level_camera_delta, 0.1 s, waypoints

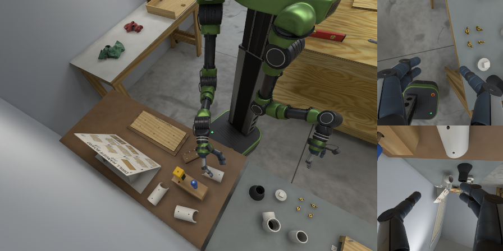R 39 900 275, 46 58 -67, 65 28 70, 76, tips 0 -47 146, 12 46 147, -12 46 147. L 534 942 313, 19 93 -32, -77 -6 -64, 76, tips 0 47 146, 12 -46 147, -12 -46 147. Base. Camera 1907, -10 86 51, 99 11 0

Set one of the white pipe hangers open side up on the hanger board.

R470558513548478523501t500500500i500500500m500500500 L499500500500500500499t500500500i500500500m500500500 B500499500
